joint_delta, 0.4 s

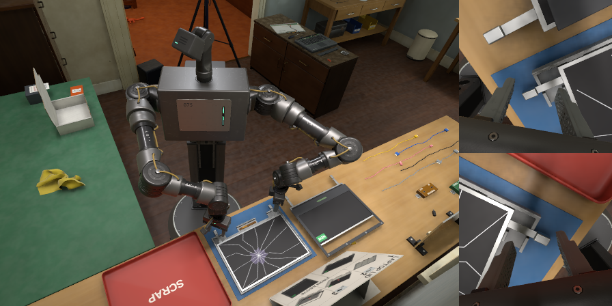R joints 80 -10 -110 81 -71 -7 26, 434 51 45, 0 0 -100, -40 -92 1, 54. L joints 74 56 -113 134 -69 -32 62, 298 336 47, 0 0 -100, 98 -21 0, 54. Torso joints 805. Base. Camera 1054 32 1210, -68 6 -73, 4 100 4

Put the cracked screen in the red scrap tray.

R499501500501500500500500 L500466503500488500523500 B500500500
